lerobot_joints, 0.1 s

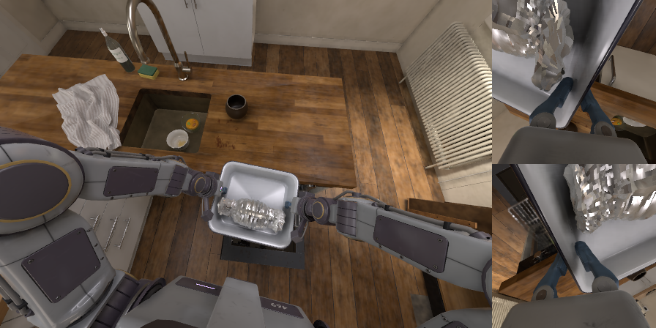R joints 145 9 15 134 0 -3 7, 315 -122 1033, 13 28 -95, 0 96 29, 4. L joints 145 5 12 134 -5 -2 8, 316 122 1033, 15 -29 -95, 0 96 -29, 4. Torso joints 585. Base. Camera 214 12 1602, 35 8 -93, 21 -98 0
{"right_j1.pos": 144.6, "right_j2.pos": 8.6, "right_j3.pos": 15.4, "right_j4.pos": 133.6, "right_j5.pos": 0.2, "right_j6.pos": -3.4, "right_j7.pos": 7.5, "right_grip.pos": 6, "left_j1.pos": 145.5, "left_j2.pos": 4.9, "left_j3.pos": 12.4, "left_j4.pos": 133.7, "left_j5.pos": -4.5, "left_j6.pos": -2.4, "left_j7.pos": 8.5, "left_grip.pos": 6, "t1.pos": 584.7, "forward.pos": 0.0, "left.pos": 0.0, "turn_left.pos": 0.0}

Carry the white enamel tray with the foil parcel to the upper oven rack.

{"right_j1.pos": 144.4, "right_j2.pos": 10.0, "right_j3.pos": 13.5, "right_j4.pos": 134.3, "right_j5.pos": -0.1, "right_j6.pos": -2.8, "right_j7.pos": 5.1, "right_grip.pos": 0, "left_j1.pos": 144.5, "left_j2.pos": 3.4, "left_j3.pos": 14.3, "left_j4.pos": 133.5, "left_j5.pos": -4.1, "left_j6.pos": -1.3, "left_j7.pos": 10.6, "left_grip.pos": 0, "t1.pos": 584.9, "forward.pos": 0.0, "left.pos": 0.0, "turn_left.pos": 0.0}
